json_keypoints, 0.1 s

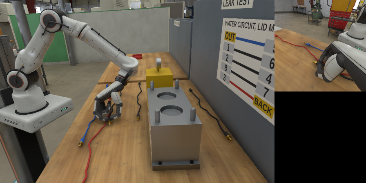R 554 56 10, 30 -39 -87, -79 -62 1, 0, tips 24 50 155, 26 80 157, 9 62 97, -14 58 87, -30 57 79. Base. Camera 1045 -530 464, -45 81 -38, 88 47 -6
{"arm": {"points": [518.7, 103.1, 114.4, 562.3, 62.4, 9.8, 546.5, 50.1, 9.9], "thumb": [24.4, 49.8, 155.3], "index": [26.3, 79.6, 157.4], "middle": [9.0, 62.1, 97.5], "ring": [-13.8, 58.3, 87.0], "little": [-30.4, 57.2, 78.7]}, "base": [0.0, 0.0, 0.000]}

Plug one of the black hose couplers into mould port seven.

{"arm": {"points": [528.7, 85.5, 117.9, 577.9, 52.0, 13.3, 564.3, 37.4, 13.4], "thumb": [25.5, 62.3, 149.1], "index": [28.3, 67.2, 150.8], "middle": [9.0, 62.0, 97.3], "ring": [-13.9, 58.5, 86.6], "little": [-30.0, 57.2, 78.6]}}
